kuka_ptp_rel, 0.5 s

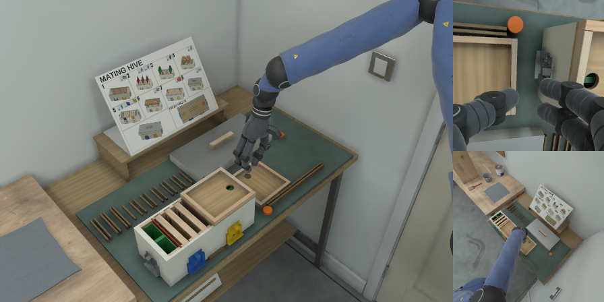R joints 29 136 -74 106 -32 34 72, 234 -919 185, 22 6 -97, 94 24 23, 21, tips 0 -23 177, 15 21 178, -15 21 178. Torso joints 624. Base. Camera 818 -18 1189, -36 -65 -66, -87 49 -1

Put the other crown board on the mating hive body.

PTP_REL {A1 1.59, A2 -2.64, A3 -11.42, A4 -3.88, A5 4.12, A6 -1.80, A7 -7.43}
GRIP(21.9)
